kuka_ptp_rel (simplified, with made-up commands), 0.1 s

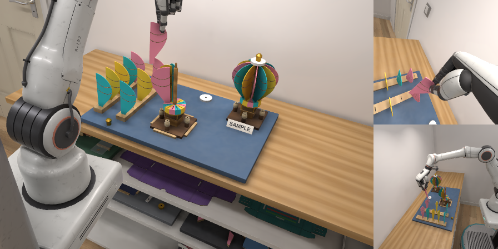R joints 10 26 76 14 65 -72, 743 -6 1166, -5 4 -100, 85 53 -2, 0, tips 22 56 176, 24 74 179, 9 64 89, -14 61 79, -31 60 72. Torso joints 589. Base. Camera -405 -441 1613, 78 21 -59, 30 -95 5

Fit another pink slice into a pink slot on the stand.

PTP_REL {A1 1.93, A2 1.41, A3 -1.49, A4 -0.27, A5 5.70, A6 -9.90}
